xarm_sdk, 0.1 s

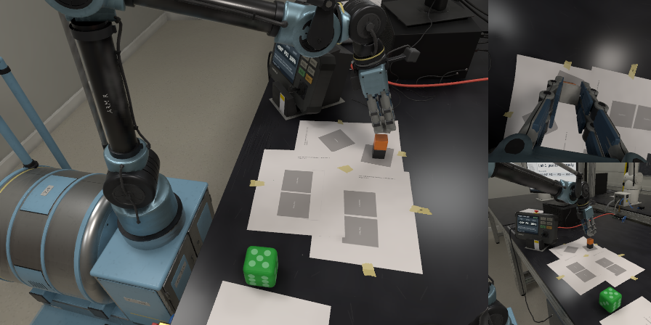R 884 192 117, 31 0 -95, 2 -100 0, 29. Camera 793 -538 646, -27 68 -68, 96 26 -12
arm.set_servo_cartesian([884.4, 192.3, 116.7, 179.8, -17.9, 1.0])
arm.set_gripper_position(206)

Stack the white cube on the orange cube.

arm.set_servo_cartesian([885.2, 193.1, 101.3, 179.8, -17.9, 1.0])
arm.set_gripper_position(139)
